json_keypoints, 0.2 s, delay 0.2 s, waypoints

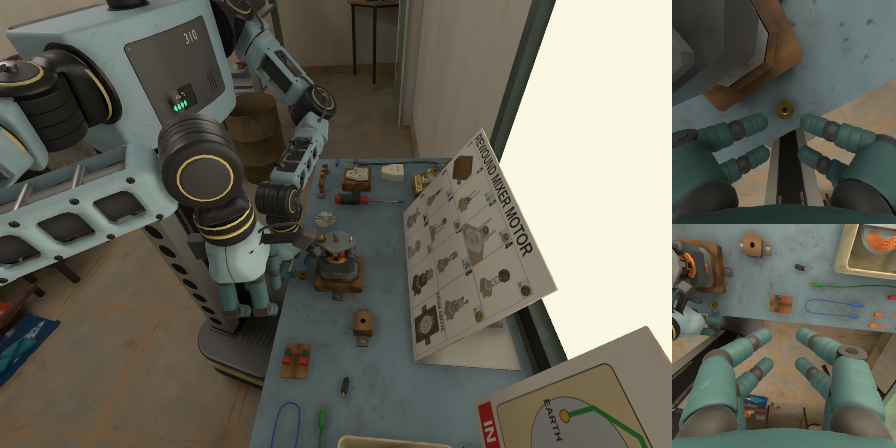R 403 -299 251, 0 0 -100, 37 -93 1, 24, tips 19 -20 131, 19 20 131, -19 21 131, -19 -20 131. L 319 -92 19, 0 0 -100, -31 -95 0, 27, tips 19 21 109, 19 -22 109, -19 -22 109, -19 22 109. Base. Camera 611 -478 619, -29 65 -70, 94 34 -7
{"right": {"points": [402.2, -298.0, 371.3, 394.6, -277.9, 251.1, 410.8, -319.2, 251.4], "thumb": [18.7, -20.3, 131.1], "index": [18.6, 20.3, 131.3], "middle": [-18.6, 20.6, 130.6], "ring": [-18.6, -20.3, 130.7]}, "left": {"points": [319.0, -92.2, 139.2, 312.0, -114.4, 19.2, 326.3, -69.7, 19.3], "thumb": [18.6, 21.4, 108.9], "index": [18.6, -21.7, 109.1], "middle": [-18.6, -21.7, 109.1], "ring": [-18.6, 21.7, 109.1]}, "base": [0.0, 0.0, 0.000]}

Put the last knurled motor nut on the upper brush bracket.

{"right": {"points": [402.8, -298.1, 371.9, 394.2, -278.0, 251.8, 410.7, -319.2, 252.0], "thumb": [18.9, -20.2, 130.5], "index": [18.6, 19.9, 130.5], "middle": [-18.6, 21.2, 130.6], "ring": [-18.6, -20.6, 130.8]}, "left": {"points": [319.0, -91.9, 126.0, 311.6, -114.4, 6.0, 326.4, -69.5, 6.0], "thumb": [18.6, 22.2, 109.1], "index": [18.6, -22.0, 109.2], "middle": [-18.6, -21.3, 109.5], "ring": [-18.6, 22.0, 109.2]}, "base": [-0.5, -0.3, 0.000]}
